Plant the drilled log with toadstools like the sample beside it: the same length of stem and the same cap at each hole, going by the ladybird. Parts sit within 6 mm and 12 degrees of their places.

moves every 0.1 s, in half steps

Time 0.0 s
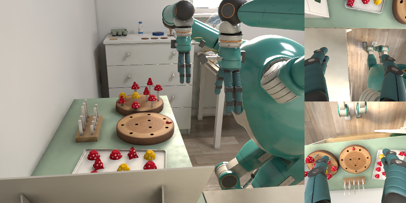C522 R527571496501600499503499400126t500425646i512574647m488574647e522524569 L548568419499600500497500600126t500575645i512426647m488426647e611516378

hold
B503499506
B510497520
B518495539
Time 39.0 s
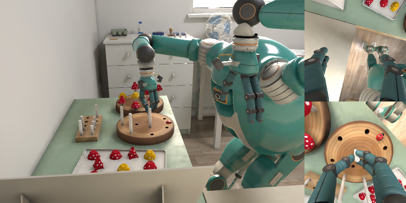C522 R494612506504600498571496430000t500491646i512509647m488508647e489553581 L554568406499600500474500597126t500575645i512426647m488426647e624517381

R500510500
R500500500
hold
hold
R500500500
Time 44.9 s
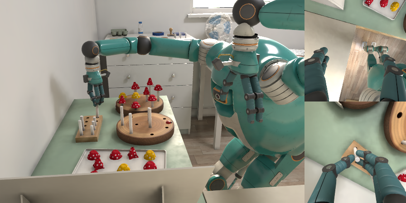C522 R435607521500600500571500429001t500491645i512510647m488509647e487554573 L554568406499600500474500597126t500575645i512426647m488426647e624517381

R552446471500506500500
R581456457500512500500
R599470450500518500500e504476508
R607478445500520500500
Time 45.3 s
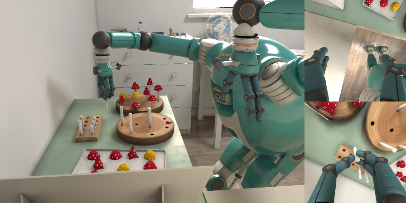C522 R450598512499600500565500424001t500491645i512510647m488509647e488549575 L554568406499600500474500597126t500575645i512426647m488426647e624517381

R609490442500520500500
R609504442500520497500
R598522447498518499500
R581536457498514499500
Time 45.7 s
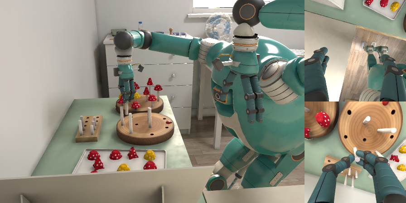C522 R473599500499600500554500416001t500491645i512510647m488509647e487549572 L554568406499600500474500597126t500575645i512426647m488426647e624516381

R553538473
R525532486
R509518494500502500500
hold
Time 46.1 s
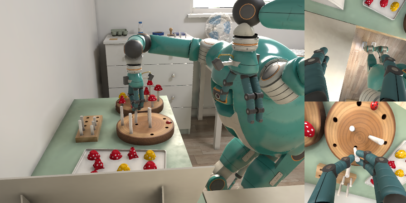C522 R481605496500600500550500414001t500491645i512510647m488509647e486552570 L554568406499600500474500597126t500575645i512426647m488426647e624517381

R500500500
hold
hold
hold
R499500502498500496500
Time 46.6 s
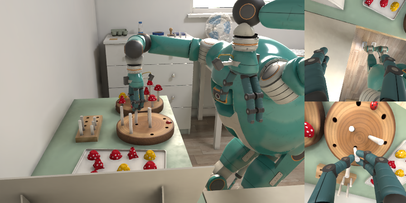C522 R481605496500600500550500413001t500491645i512510647m488509647e486552570 L554568406499600500474500597126t500575645i512426647m488426647e624516381

R499502504493500493500e503500517
R498504506492500494500
R499508504
R500510500
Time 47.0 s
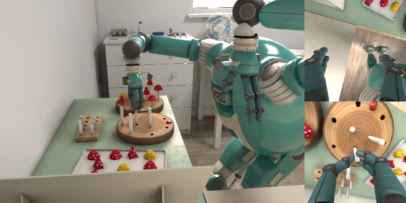C522 R481606497503600496550495414001t500491645i512510647m488509647e487552573 L554568407499600500474500597126t500575645i512426647m488426647e624517381

R500514500
R500512500
R500512500
R500512500
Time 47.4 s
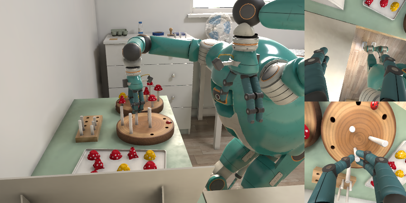C522 R481609497503600496550495414001t500491645i512510647m488509647e487554573 L554568406499600500474500597126t500575645i512426647m488426647e624517381

R500512500
R500510500
R500510500
R500512500
